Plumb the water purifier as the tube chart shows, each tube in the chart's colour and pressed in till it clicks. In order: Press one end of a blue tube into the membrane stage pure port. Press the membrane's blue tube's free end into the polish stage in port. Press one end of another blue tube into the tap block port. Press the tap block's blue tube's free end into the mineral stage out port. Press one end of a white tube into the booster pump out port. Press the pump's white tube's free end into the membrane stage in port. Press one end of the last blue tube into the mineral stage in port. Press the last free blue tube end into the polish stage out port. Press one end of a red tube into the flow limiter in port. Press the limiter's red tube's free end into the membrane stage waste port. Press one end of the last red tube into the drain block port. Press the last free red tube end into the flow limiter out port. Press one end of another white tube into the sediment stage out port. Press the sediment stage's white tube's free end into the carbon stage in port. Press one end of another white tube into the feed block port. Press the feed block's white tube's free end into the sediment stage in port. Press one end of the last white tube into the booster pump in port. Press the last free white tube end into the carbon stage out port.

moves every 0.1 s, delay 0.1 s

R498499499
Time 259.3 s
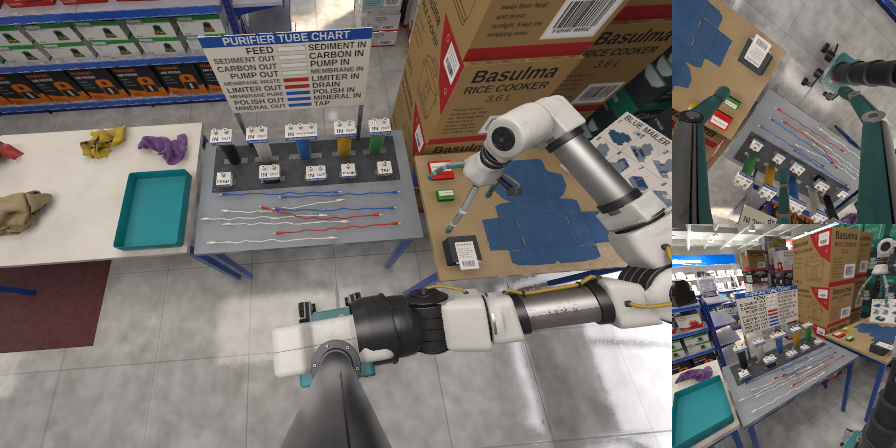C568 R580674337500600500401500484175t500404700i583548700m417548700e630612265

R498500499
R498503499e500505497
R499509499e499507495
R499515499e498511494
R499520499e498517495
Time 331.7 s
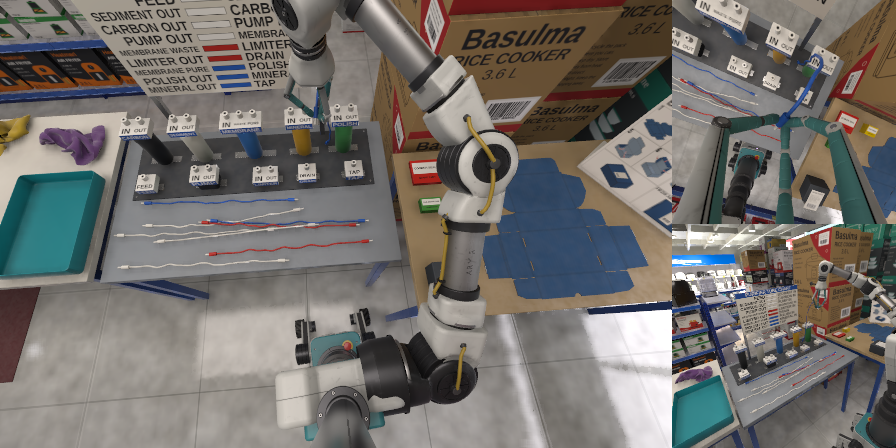C568 R486627373501598520600500496005t500486698i503506699m495505699e553594314

hold
hold
hold
hold
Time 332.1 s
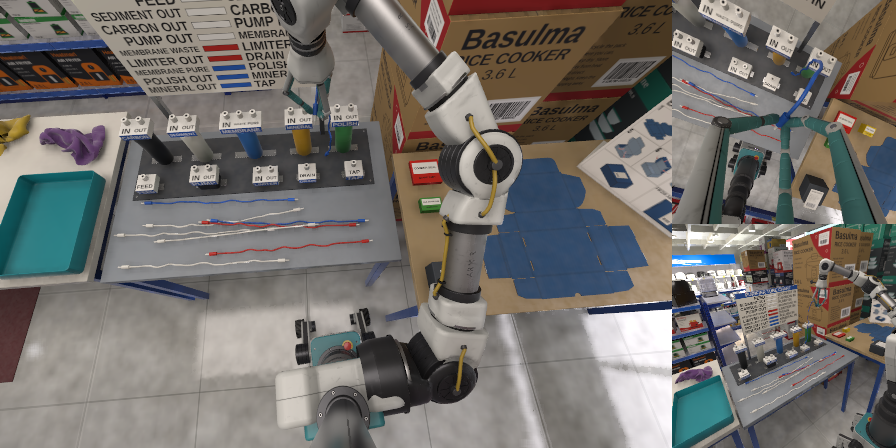C568 R485626373501598520600500496005t500486698i503506699m495505699e552591312

hold
hold
hold
hold
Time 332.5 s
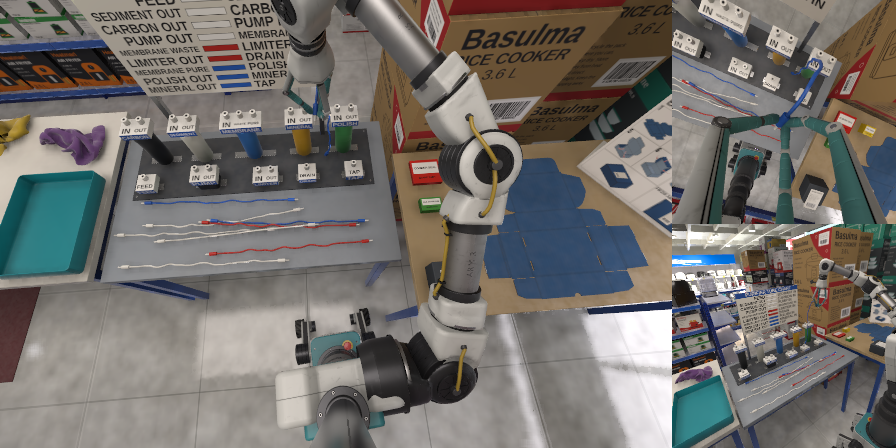C568 R485625373501598520600500496005t500486698i503506699m495505699e552591312

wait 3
R498498497
R495496489502504502500
R490494479503509503500
R486492469504514505500
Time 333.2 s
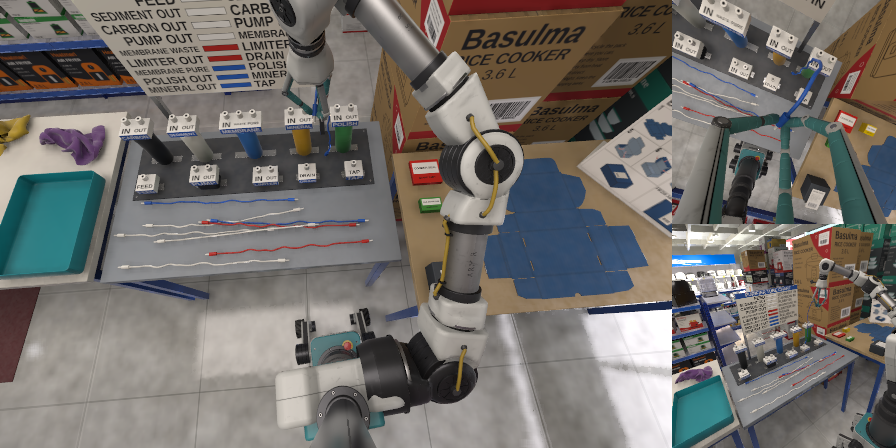C568 R485625371500598521600501494005t500486698i503506699m495505699e553591312

R483490463505517506500
R482490461505518507500
R482490461505518507500
R482491462504518507500
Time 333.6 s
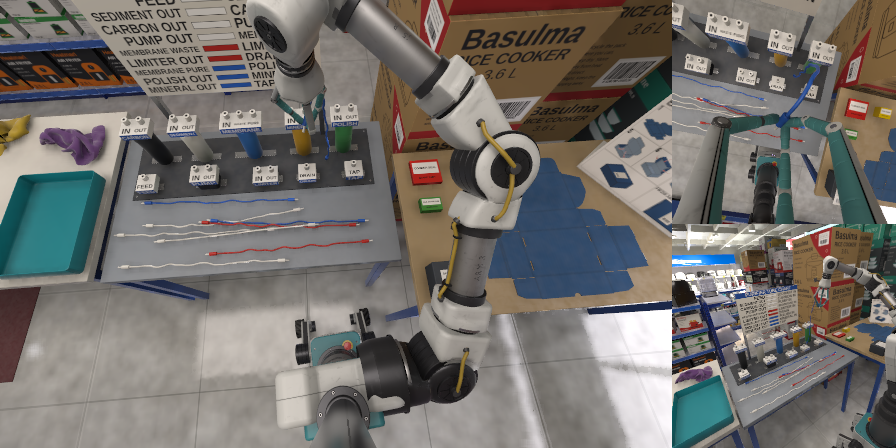C568 R479622361498596527597509476005t500486698i503506699m495505699e556588309

R482491463504518507500
R481492466504517508500
R480493470504517508500
R479496476503516508500
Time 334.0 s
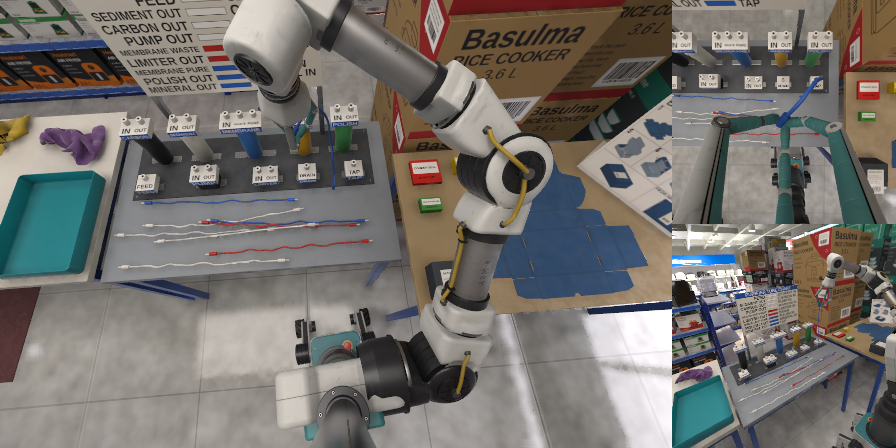C568 R473620350496594533589518457005t500486698i503506699m495505699e557584306

R477498483503516508500
R476501489503515508500
R475502494503515508500
R475504499503515508500
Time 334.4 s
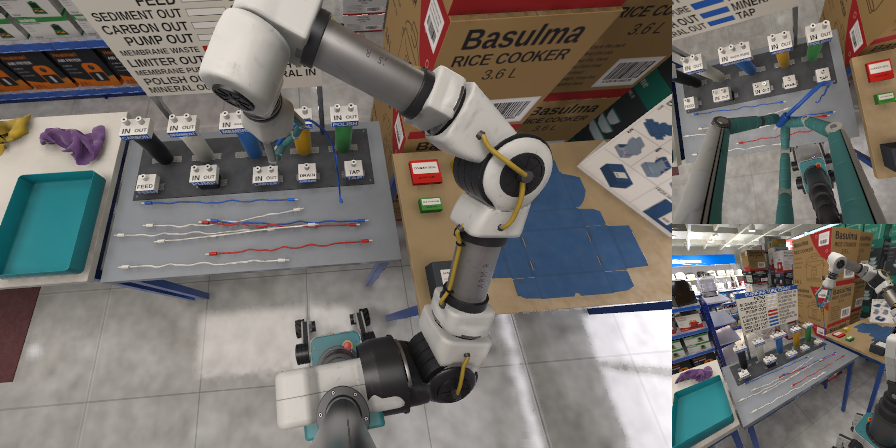C568 R466619345494593537577528443005t500486698i503506699m495505699e554581304

R474504503503514508500
R474506506503514508500e484497498
R473506507503513508500e483498499
R473506507504513508500
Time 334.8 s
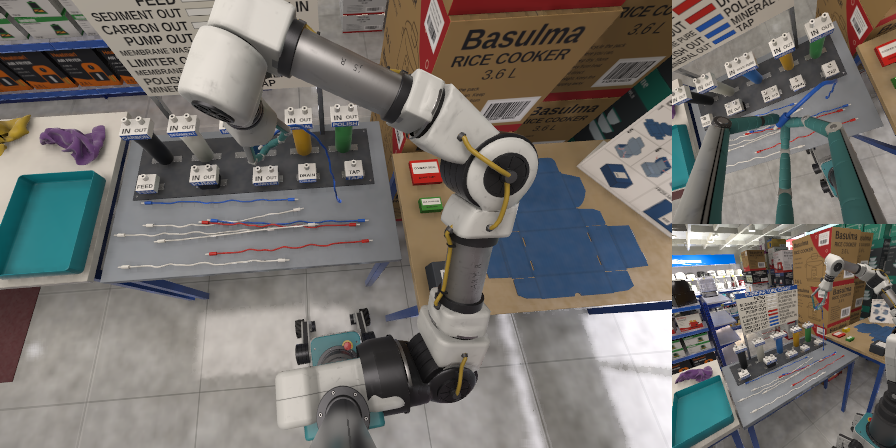C568 R458621347492591541564536432005t500486698i503506699m495505699e548580303

R473507508504513508500
R470511511505512508500
R467515514506511508500
R467521517509505505500
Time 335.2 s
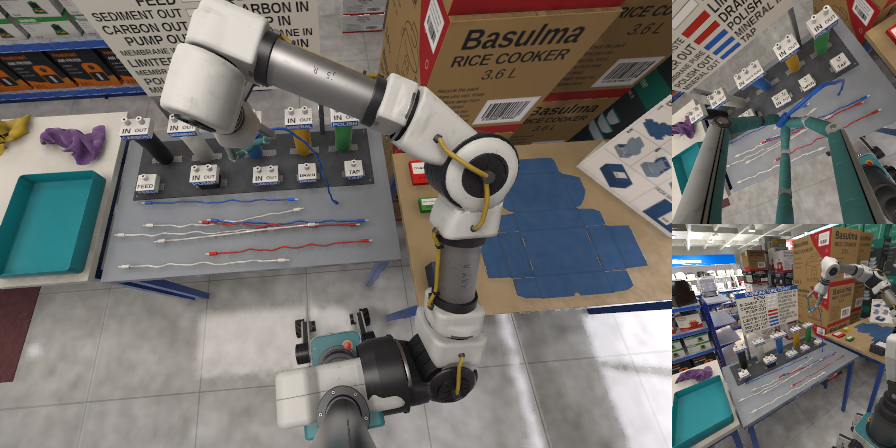C568 R449624351490588546550544426005t500486698i503506699m495505699e542580303

R470526520511499501500
R477529519512492497500
R483529518512489493500
R487527517512487491500
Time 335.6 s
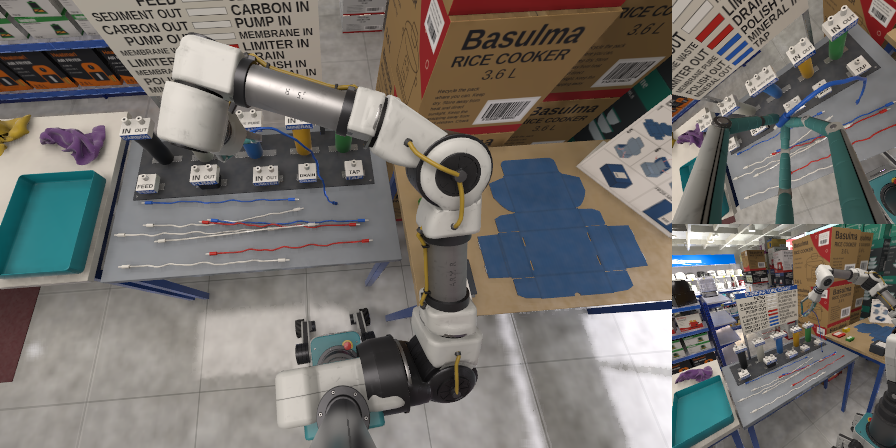C568 R440633358489582556550553432005t500486698i503506699m495505699e536582305

R488526517512487490500
R489526517512487490500
R490526518512487490500
R491524519512487489500
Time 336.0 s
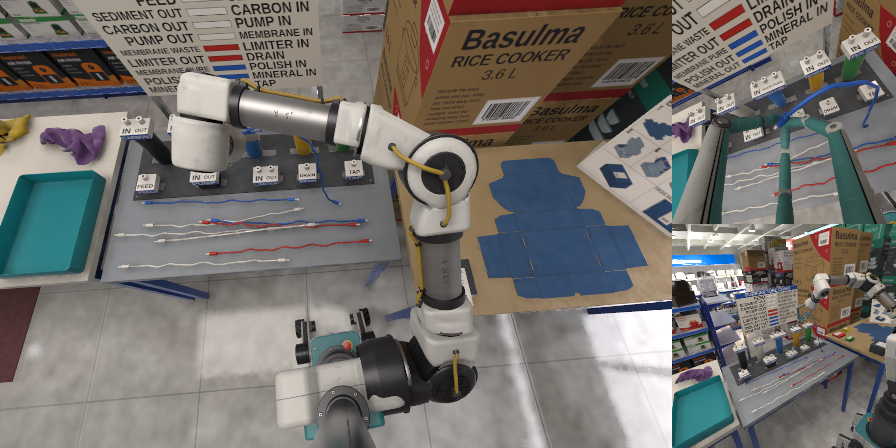C568 R436641365489575565565555448005t500486698i503506699m495505699e533585307

R492522521511487489500
R492521523511488488500
R493521525511489488500
R494519526512489488500
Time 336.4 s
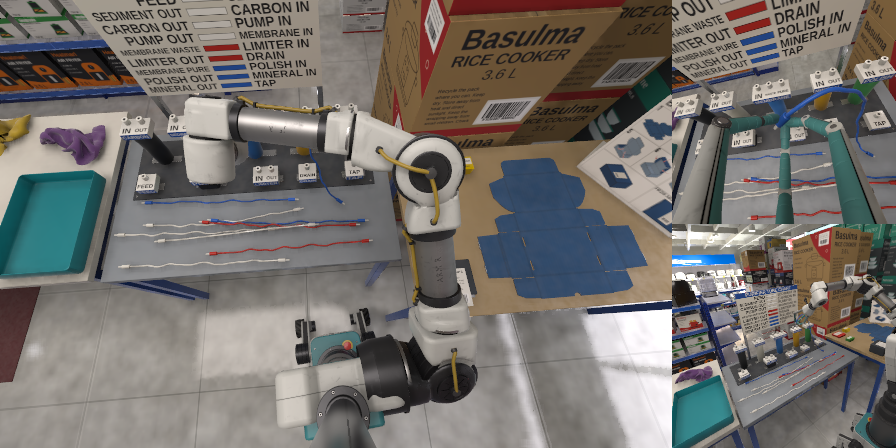C568 R434649373488568572579551465005t500486698i503506699m495505699e530587308

R495518527512489487500
R496517528511489487500
R496517529511490487500e487509503
R496517529511490487500
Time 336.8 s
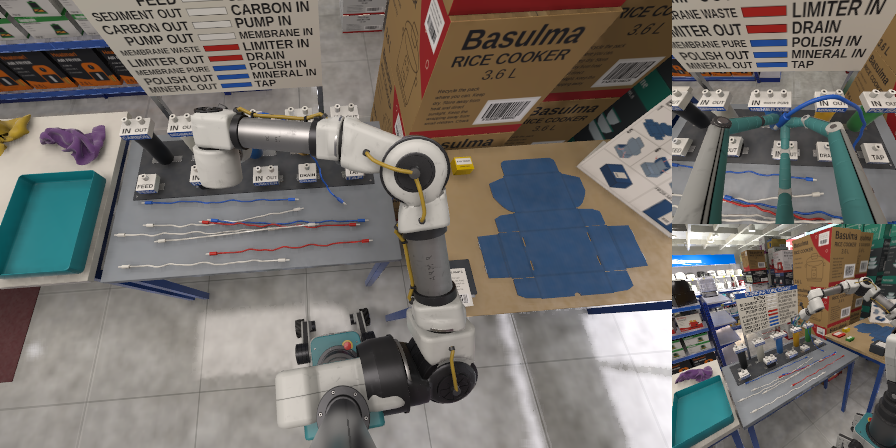C568 R432655383488560579589542481005t500486698i503506699m495505699e527591310

R495516529512491486500
R495516530512491486500
R495516533512491486500
R495516539511492486500
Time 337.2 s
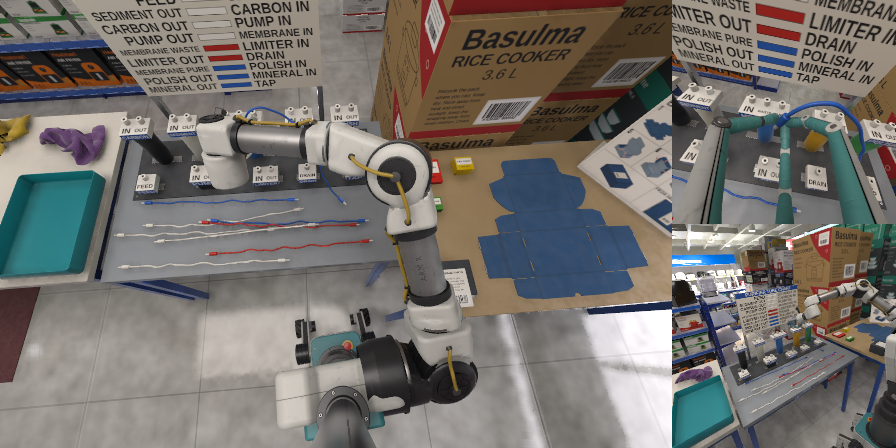C568 R431660394489551585596528496005t500486698i503506699m495505699e522593310

R494515544511492486500
R493513549511493486500
R493512551510494487500
R493511551509495488500
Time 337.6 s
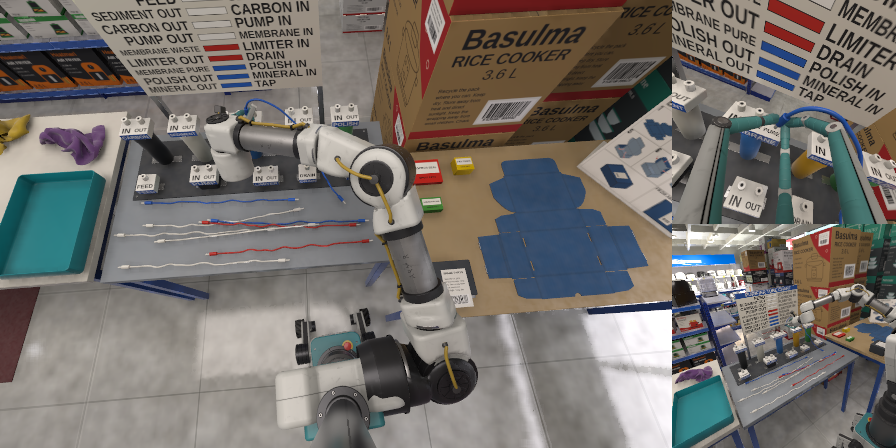C568 R429664409489543590599512507005t500486698i502506699m495505699e517600313

R493511548508495490500e482539513
R495513534506496493500
R497514518504498496500
R499510505
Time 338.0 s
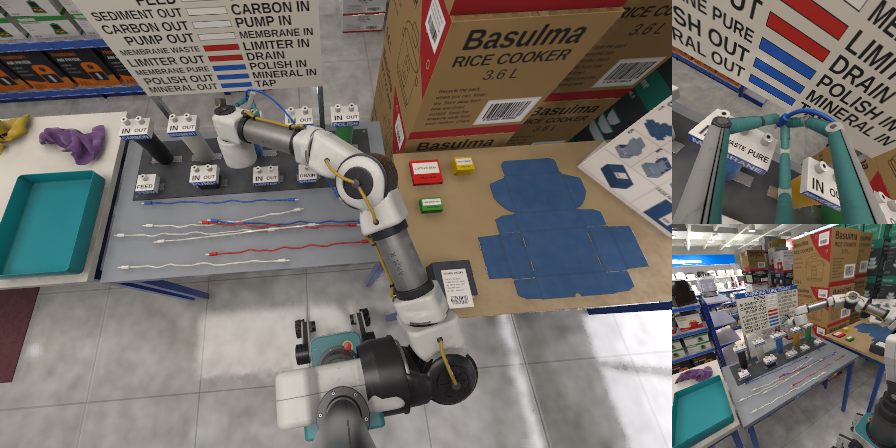C568 R428668424489537592599501512005t500486698i502506699m495505699e511611316

hold
hold
hold
hold
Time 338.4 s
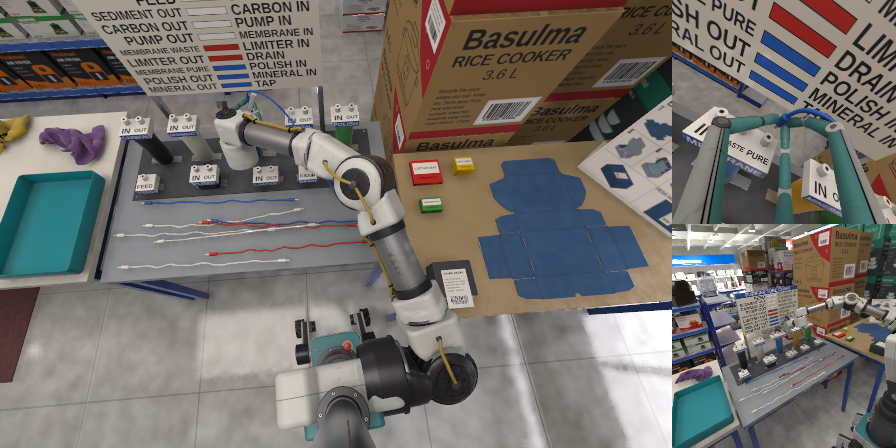C568 R428670425489536593599500512005t500486698i502506699m495505699e510613316

hold
R499499499
hold
hold
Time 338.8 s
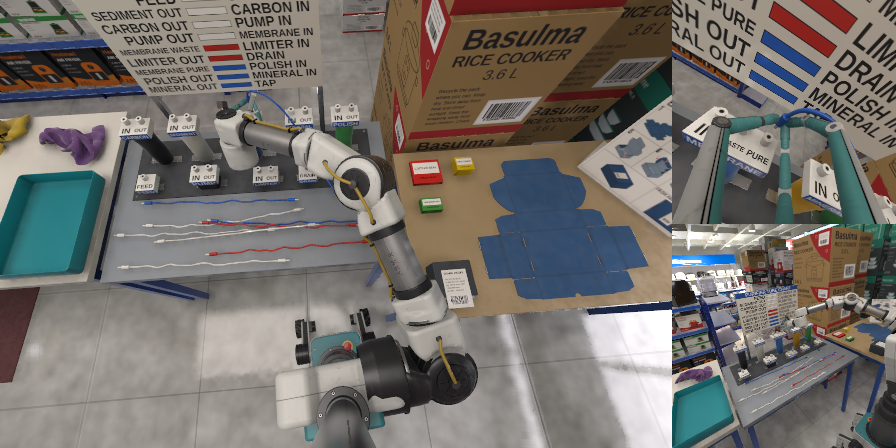C568 R428670425489536593599500512005t500486698i502506699m495505699e510613317

R499500498495499498500
R499502498490499496500
R499502499485498495500
R499504499484498494500
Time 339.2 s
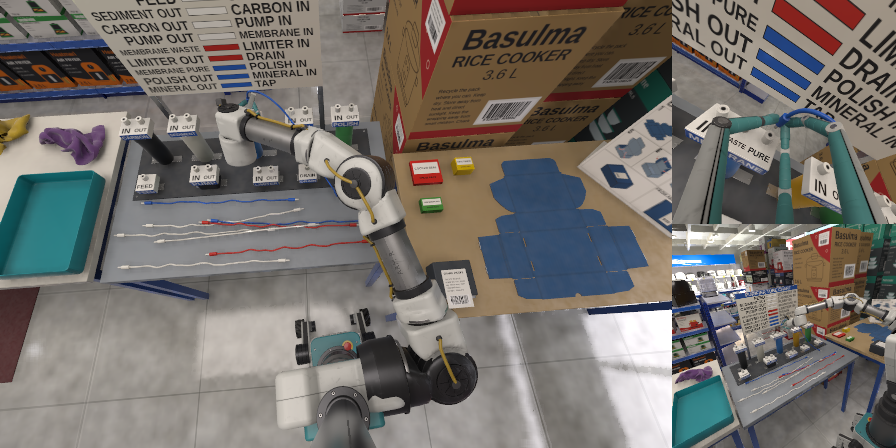C568 R428671425489542590599498513005t500486698i502506699m495505699e510614317

R499506500488498496500
R499509499
R499508500
R499506501
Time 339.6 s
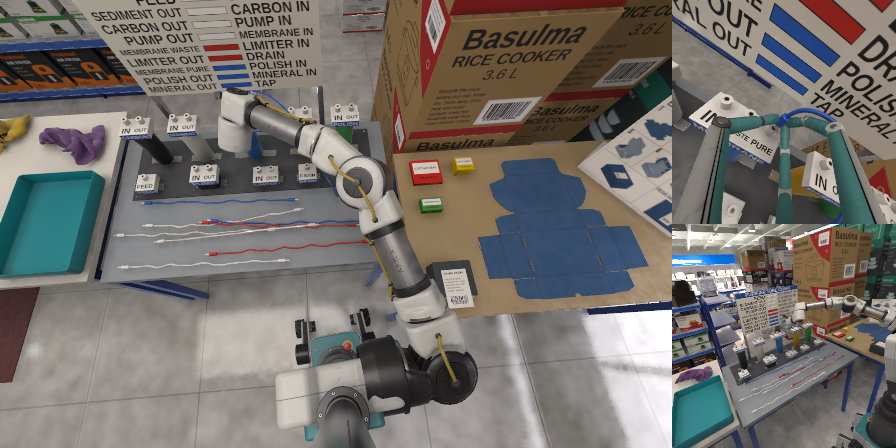C568 R428675424490554584599496515005t500486698i502506699m495505699e511617318

R499505501
R499505499
hold
hold
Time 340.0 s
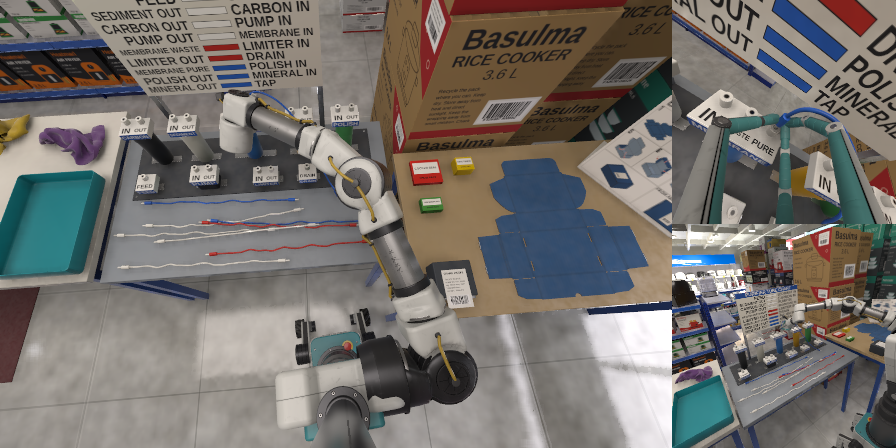C568 R427677425490554584599496515005t500486698i503506699m495505699e510619319

hold
hold
hold
hold
R499500498t500535484i461473472m543474471
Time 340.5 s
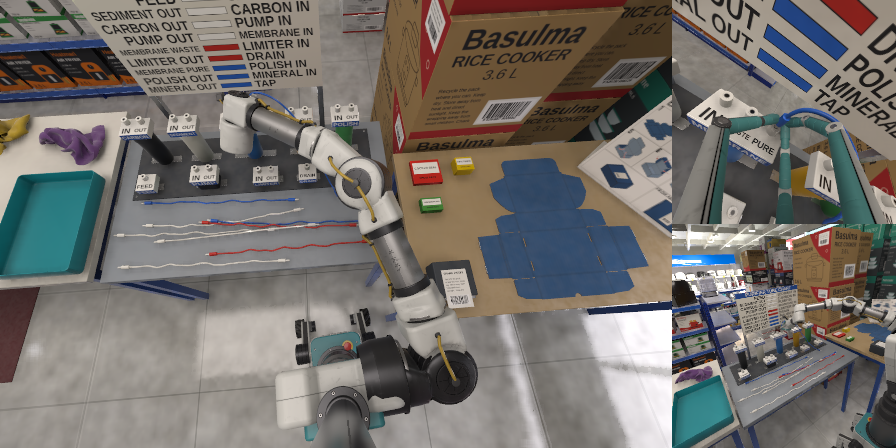C568 R427677425489554584599496515005t500486698i503506699m495505699e510619319

R499504498t500537483i459471470m545473469
R499509498i458471470
R499512498m545472468
R499515498
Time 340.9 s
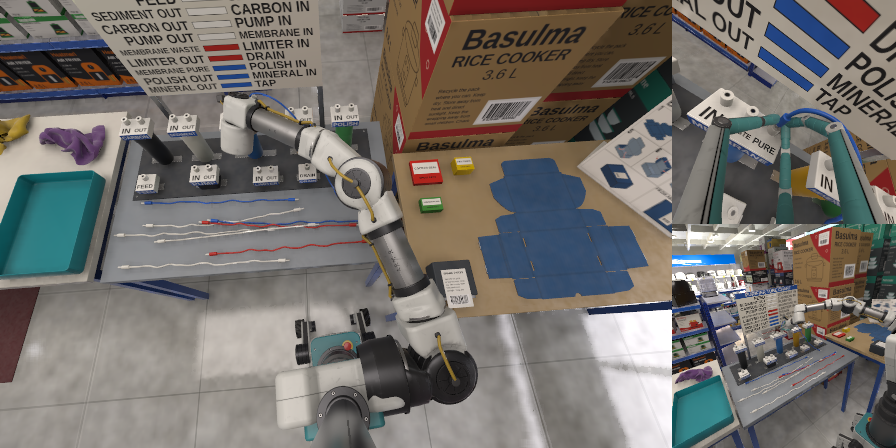C568 R427678425489554584599496515005t500487698i502506699m496505699e510619319

R499515499
R499517498
R499516499i457471469m543472469
hold
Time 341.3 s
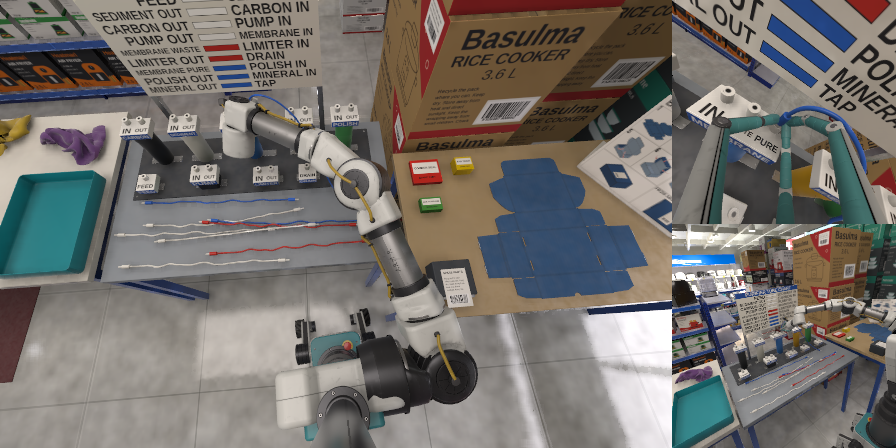C568 R427681426489553584599496515004t500487698i505505699m499505697e509621321

Ri454472468m539472472
hold
hold
R500506500
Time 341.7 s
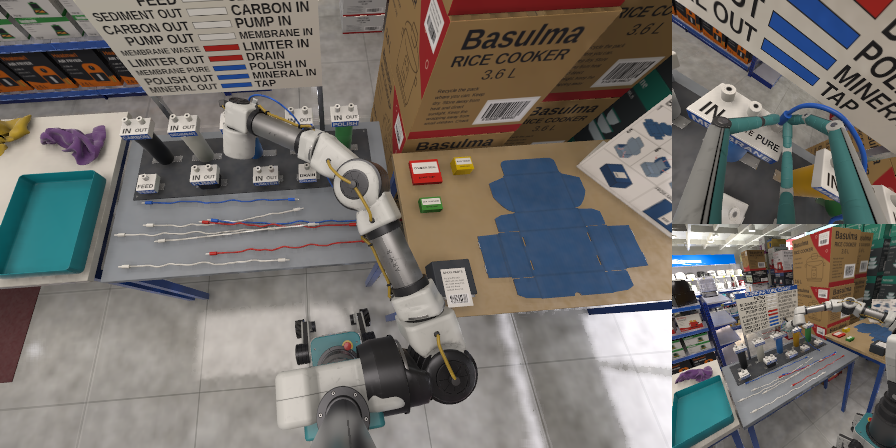C568 R427681426489553584599497515005t500487697i507505700m501506696e509622321

R500502500
R500499500
R501496500
R501496500
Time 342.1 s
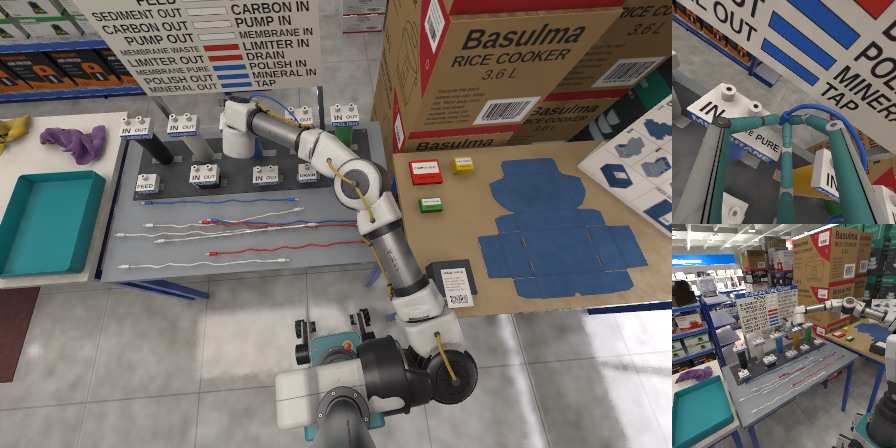C568 R427681425489554584599496515005t500487697i506505700m501505697e510621320

hold
hold
Rt500528489i464478478m531478481
Rt500510497i487492494m511492495
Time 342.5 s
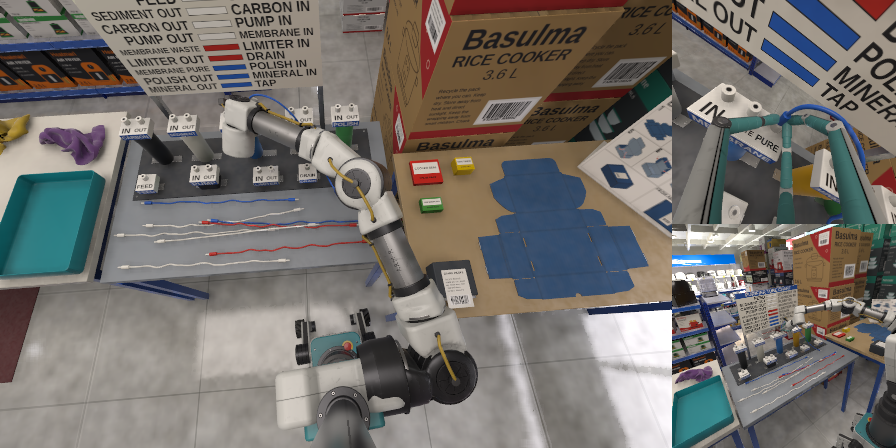C568 R428681425489554583599496515004t500487698i506505700m500505697e511620319

Rt500499500i501500500m500501500
Rt500499500i501500500m499501500
Rt500499500i501500500m499500500
R500498499t500499499i501500499m499500499
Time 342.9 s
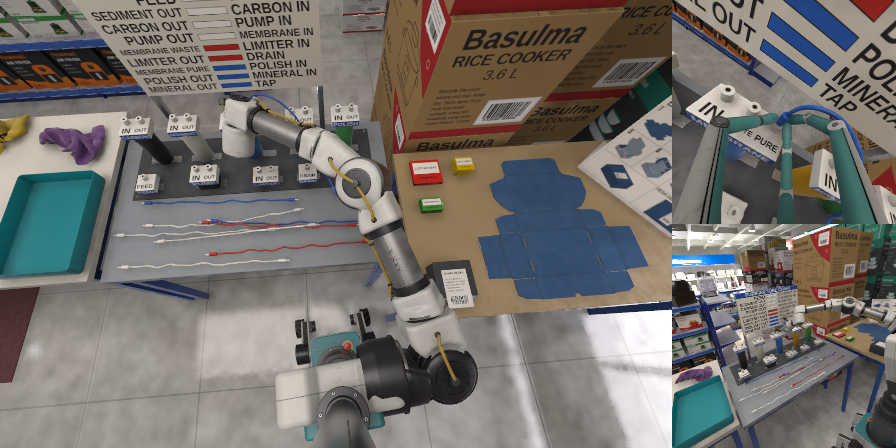C568 R428680425489554583599496515010t500484698i508507701m498507698e511620319

Rt500495500i505503499m494502500
Rt500489501i511505499m486505501
Rm486504502
Rt500496501m490503501
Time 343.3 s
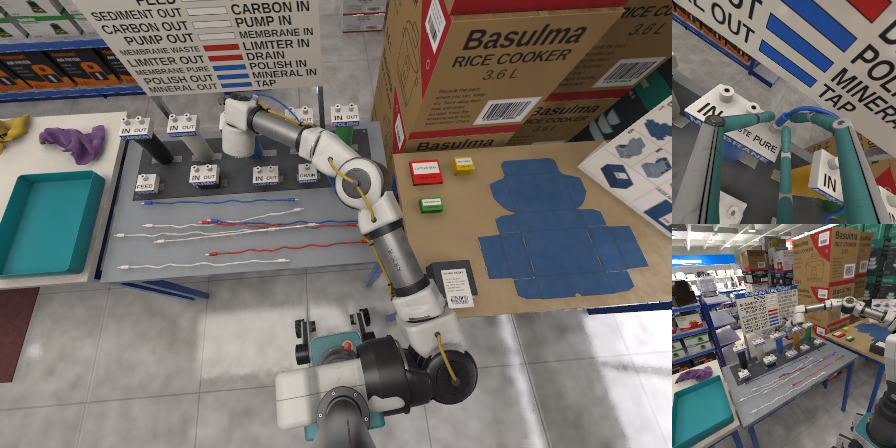C568 R428680425490554584599496515026t500475699i516510699m488510698e511620319

R500498496t500502501
R501491487t500504500
R503484475499500500500t500504500i501500500m499500500
R505479458497500499500
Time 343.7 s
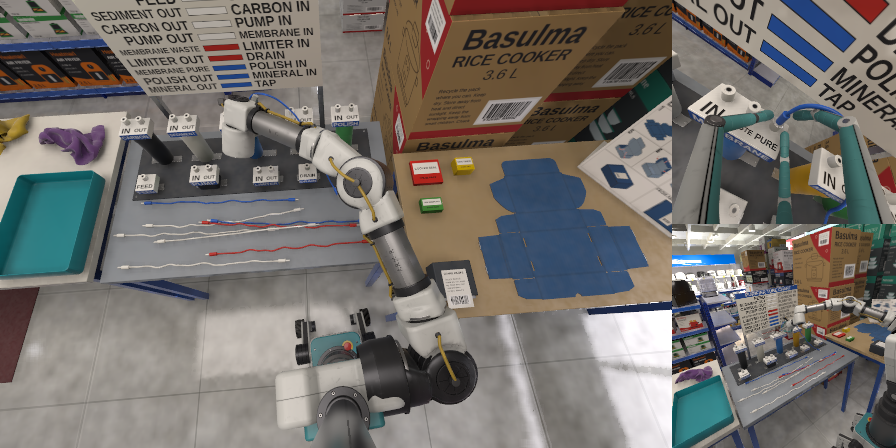C568 R428679423490554584599496515033t500476699i519511699m482512699e511619319

R506479446494500498500
R507484438490499497500
R508489435486499496500
R509494434483499495500i499500500
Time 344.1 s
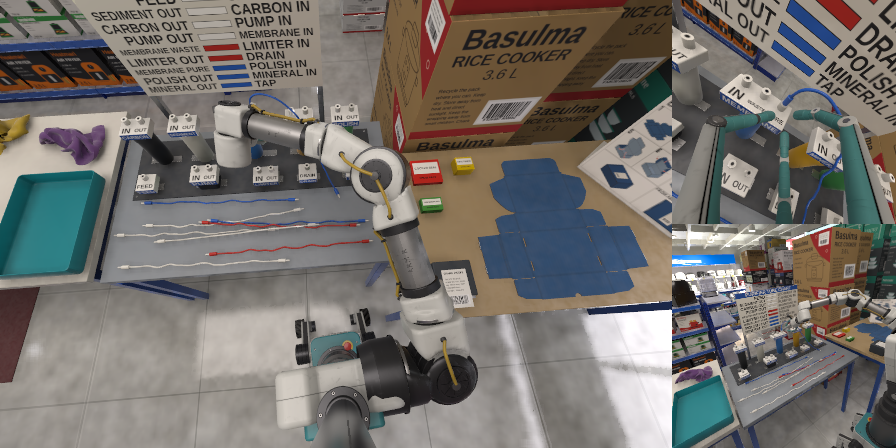C568 R430673406490560580599495516032t500478699i520511699m481512699e518608317

R511496434482499495500
R518501438481498495500
R528505444480498495500
R540513457479498495500
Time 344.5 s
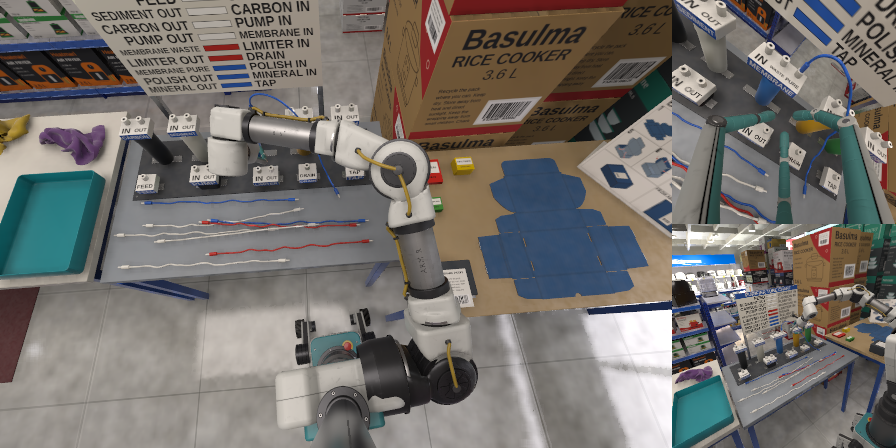C568 R435674384492574566598494519031t500478699i519511699m481512699e525602316

R549518470479498495500
R556523482480498495500
R559525489481498496500
R560526492482498496500e550520511
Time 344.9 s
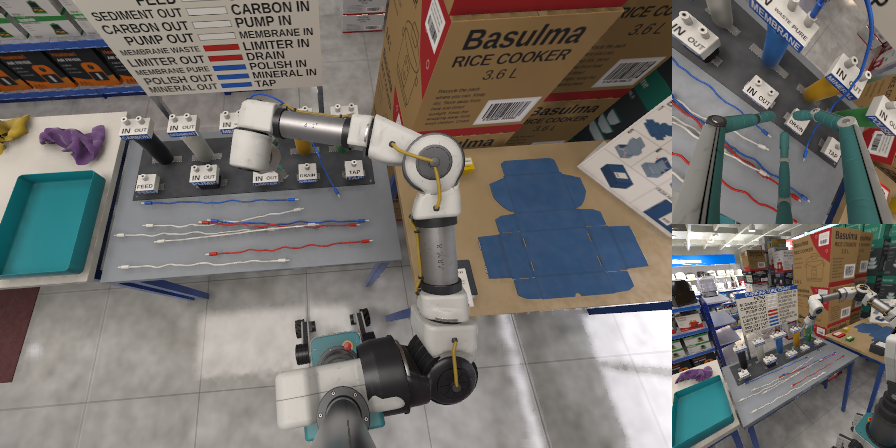C568 R451681373495588548597493523031t500478699i519511699m481512699e539603320

R560526494482498496500e549520508
R560527494483498496500
R560527495483498496500
R560528495483498496500
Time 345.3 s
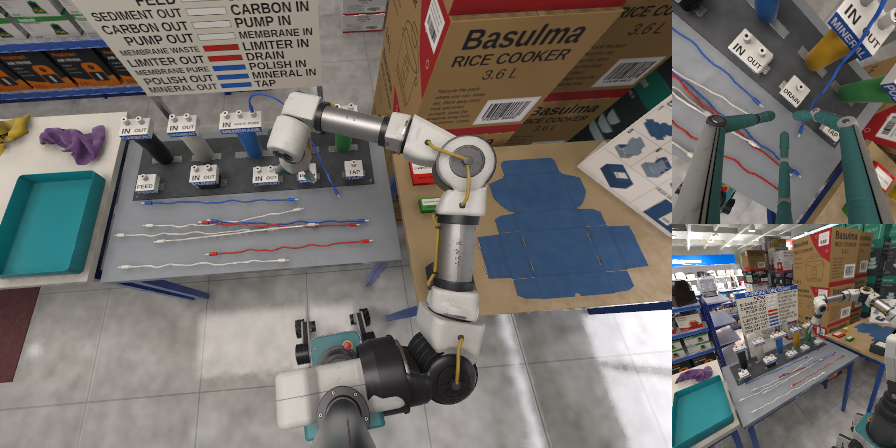C568 R471690370497595530596494526031t500478699i519511699m481512699e556609322

R560527495482498496500
R559530495482498497500
R555534497483498497500
R541544501484498497500e518532504
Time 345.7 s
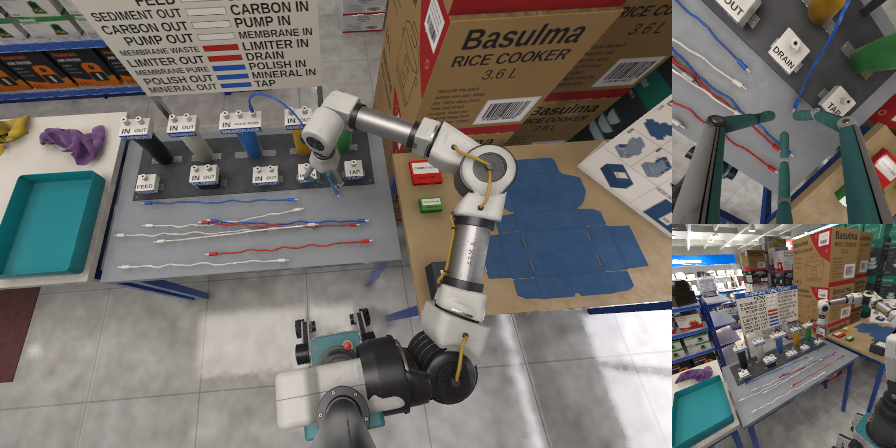C568 R491701367500600510595497530031t500478699i519511699m481512699e570617323

R526552505485498497500e500535509
R512551508488498498500e489532511
R504543507491498498500e486529510
R501527504495499499500
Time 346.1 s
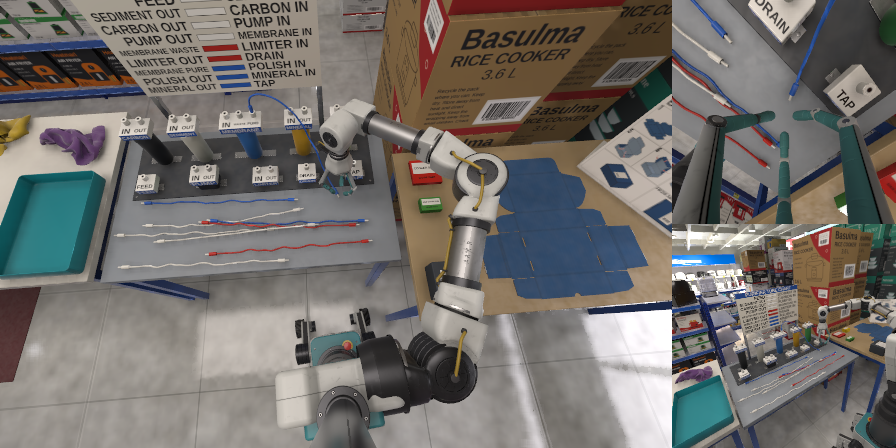C568 R500717368503600493595500532031t500478699i519511699m481512699e572628325

hold
R499503500
hold
hold
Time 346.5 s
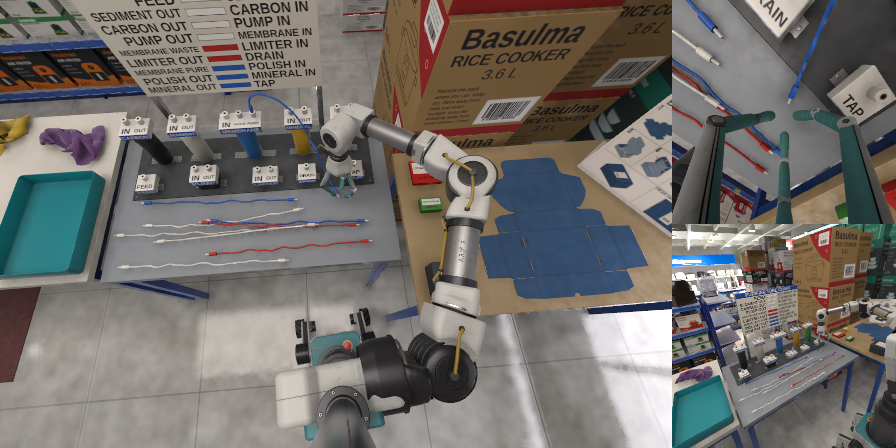C568 R500722369503599490594500533031t500478699i519511699m481512699e570632326

hold
R496506506501496500500
R493513514502491501500
R490522521503487501500
R489526523503486501500
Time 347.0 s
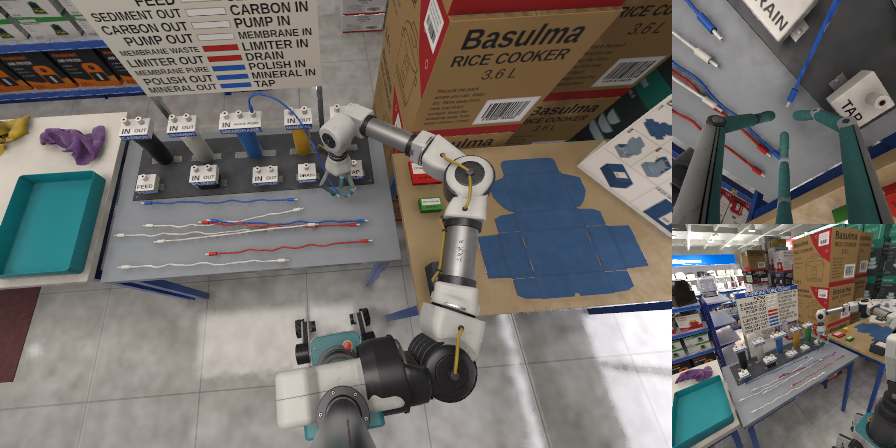C568 R499724371503600491593500536031t500478699i519511699m481512699e569634327

R492527517503489501500
R495524509
R498516503
hold
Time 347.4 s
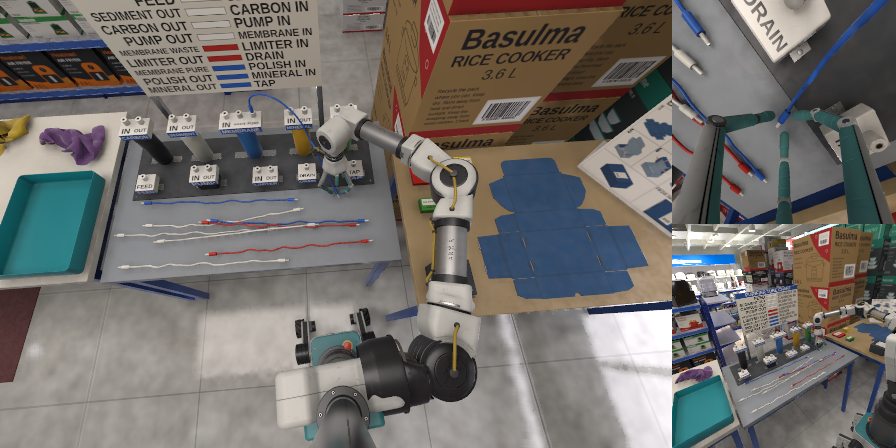C568 R497733377503600494588500548031t500478699i519511699m481512699e564640329

hold
Ri501500500
hold
hold
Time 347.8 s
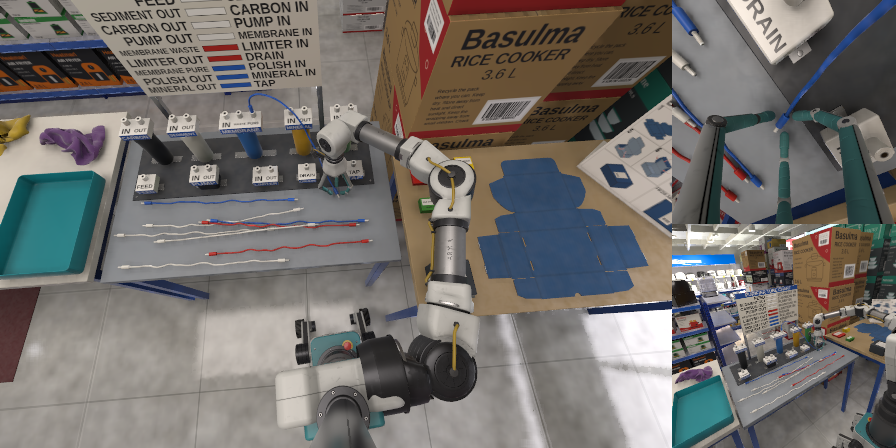C568 R497735378503600494587500549031t500478699i518511699m481512699e563641329

R500500499
R500501499
Ri502501501
R500501499
hold
Ri503502501
Ri504502502
hold
Rt500505500i498499501m503498500
Ri497498500
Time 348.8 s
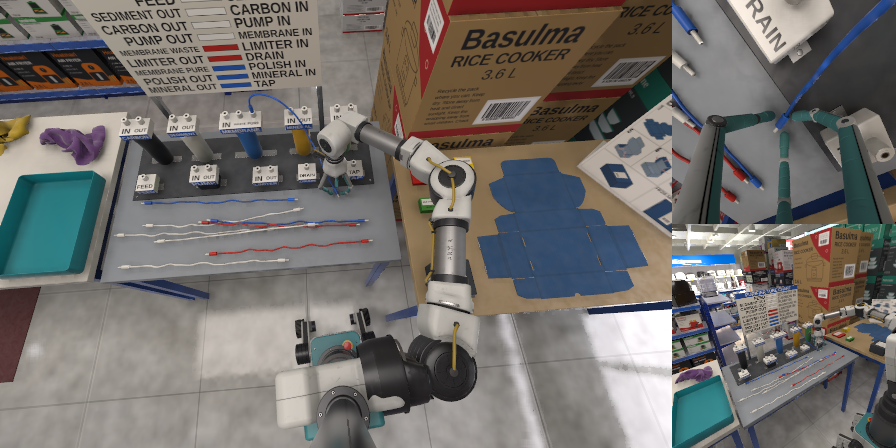C568 R497735378503600495587500549030t500478699i518510699m481512699e564641329

Rt500505500i496498500m503498500
Rt500505500i496498500m503498500
Rt500505500m503498500
Rt500505500i497498500
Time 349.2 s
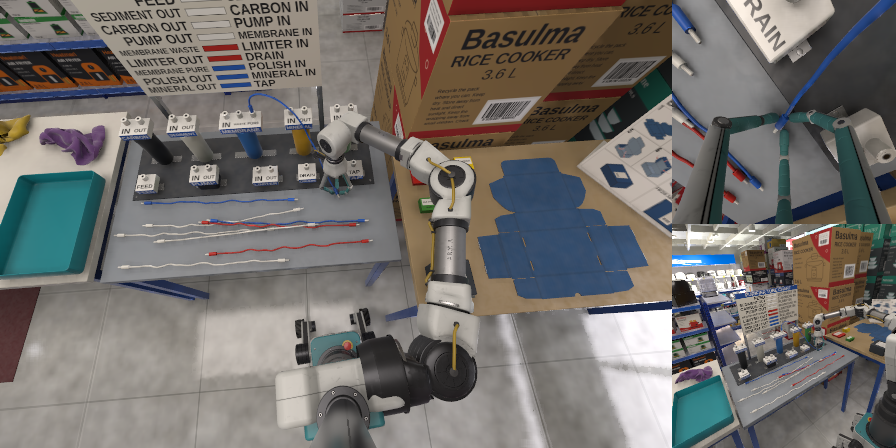C568 R497736378503600494587500549019t500485700i513508699m485509699e564641329

Rt500499500i501500500m503498501
Rt500504499i496497499m503498499
Rt500511496i487492495m512492495
Rt500519493i478487490m519488491
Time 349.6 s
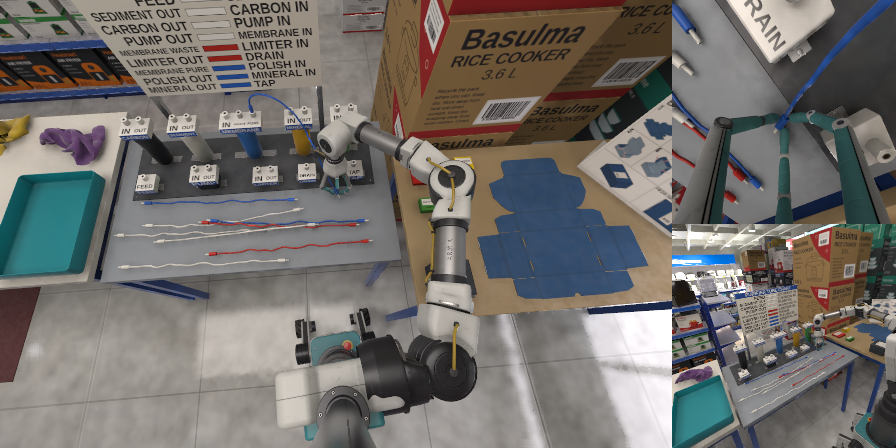C568 R497736378503600494587500549016t500486700i512508699m488508699e564641329

Rt500520492i478485489m519487491
Rt500518493i488486493m510490495
Rt500514495i497488497m504491497
Rt500513495i497487497m504490497
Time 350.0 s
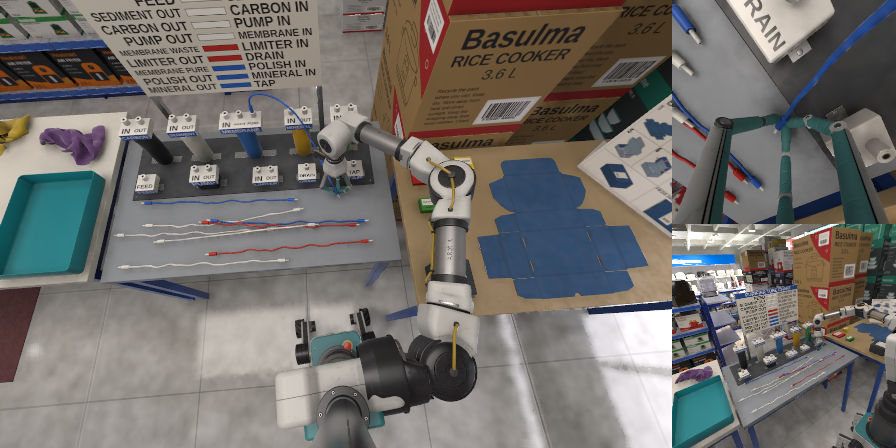C568 R497736378503600494587500549007t500488699i504508697m494507697e564641329

Rt500515495
Rt500516494i497487497m503490498
R500496498t500518493i496486496m504489497
R500482498504501500500t500519493i496485496
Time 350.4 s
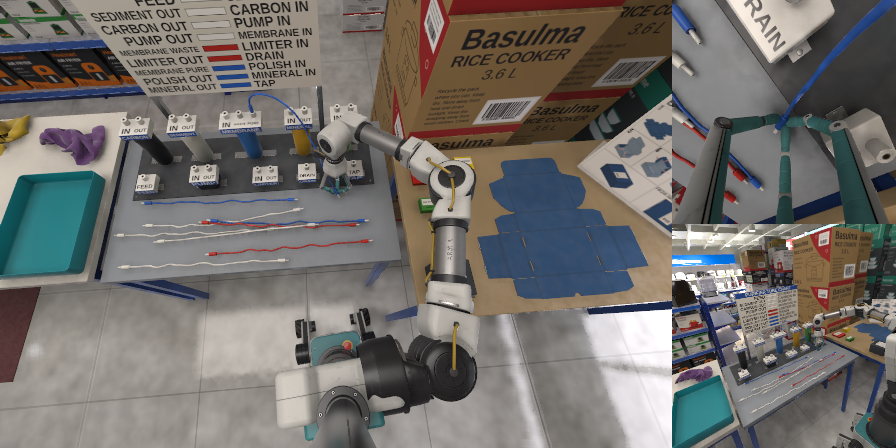C568 R497736378503600494587500549008t500487699i505507697m494507697e564641329

R500464497508503501500i496484496m504488497
R500446499513504502500e522463490
R501436501517505503500
R503435506520506503500t500518494i497484496m503488497
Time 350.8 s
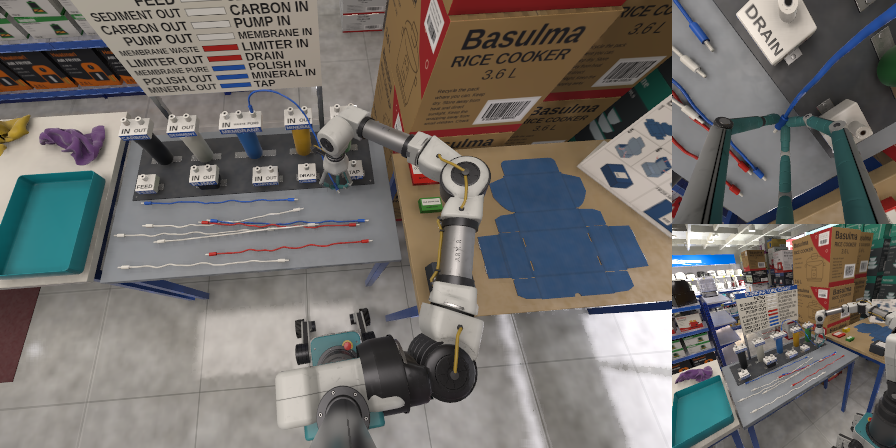C568 R497724378502600504589497546007t500487699i505507698m494506697e568634327

R504438510522506504500
R505441514522507505500
R506443516523507505500t500519493i498484496m502488498
R505443517523507506500
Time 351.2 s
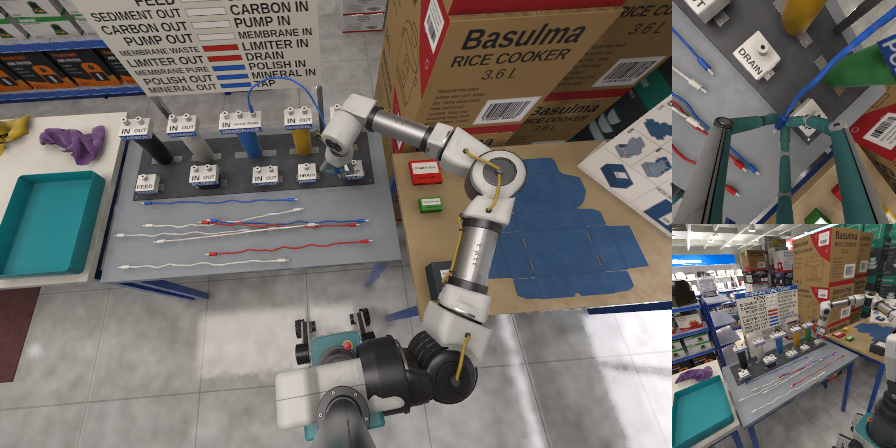C568 R498704384498596529592491537007t500486699i505506698m494506697e576621322

R505444517523506506500e519474482
R505444517523506507500t500520492i496483495m504486496
R505445517523506507500t500518493i498485496m501487497
R505447519523505507500
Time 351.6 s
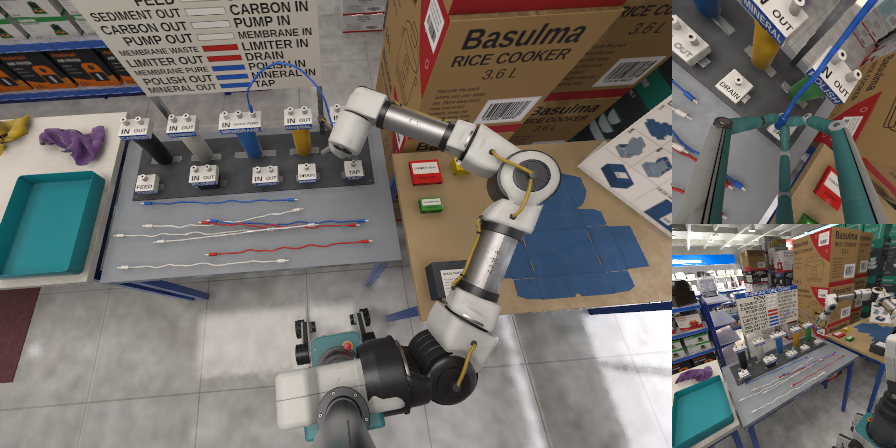C568 R500684391495585553595489528007t500486699i505506697m494505697e583611315

R504451522523505507500t500520493i497485496m502487497
R502460529523505508500i498486497m501488498
R499470536523505509500t500520493
R496483547523504509500m501488497e497508506
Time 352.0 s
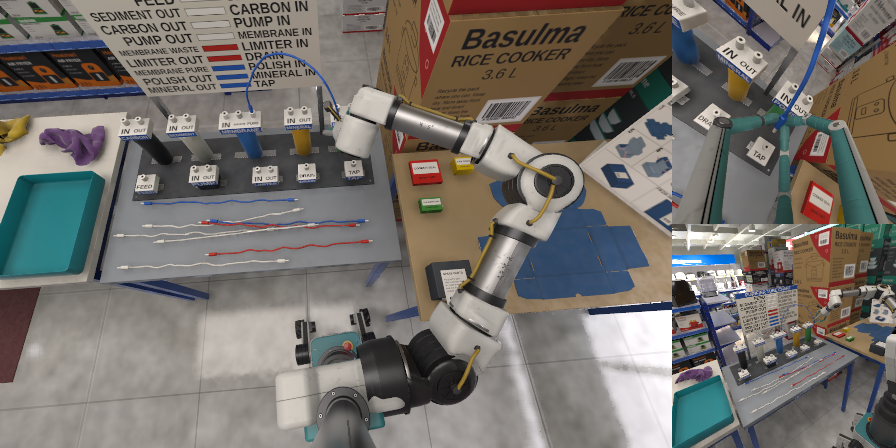C568 R502668401492567573598491519007t500485699i505505698m493505697e587607311

R493495555523503509500t500521492i497485496m503487496e489514513
R492504560522503509500t500523491i495483494m505485495
R491510558520502508500t500525490i493481493m507483494
R494515543515502506500i492480493m508483494
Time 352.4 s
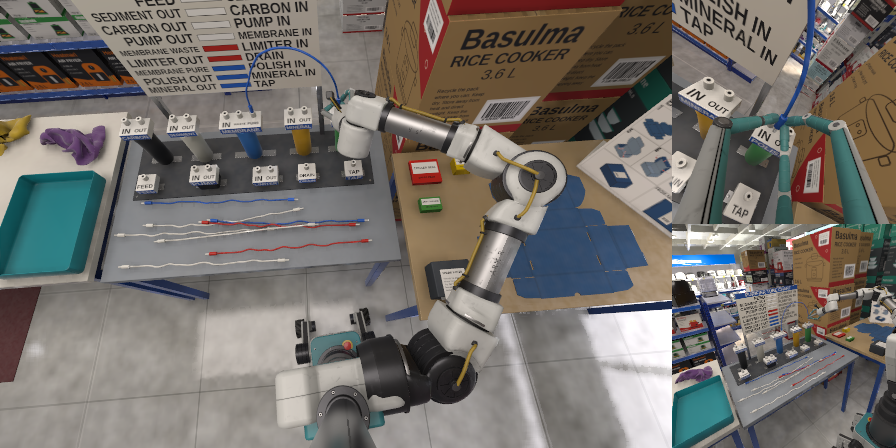C568 R500666421489546588599497513007t500485699i505505697m493505697e584611315

R496517524i493480493
R498513509i494480493m507482494
Rt500519493i500486497m501488497
R499502499501500500500
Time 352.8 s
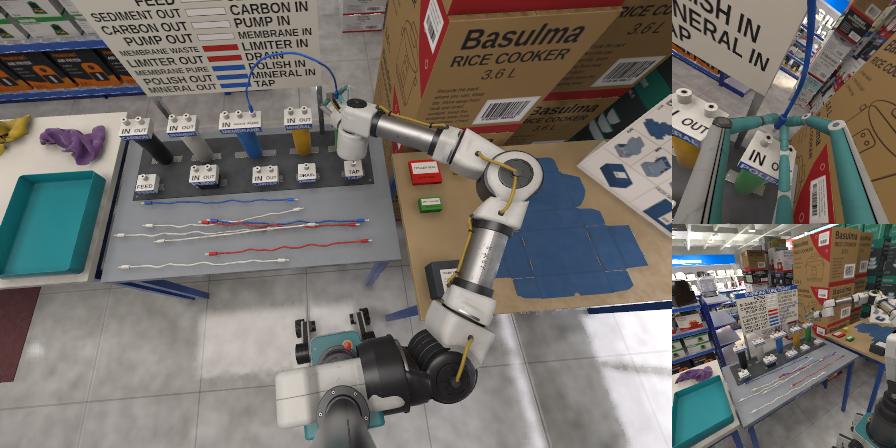C568 R499670430489537592599500512007t500485699i505505697m494505697e581618319

hold
Rt500520493
hold
R499500498
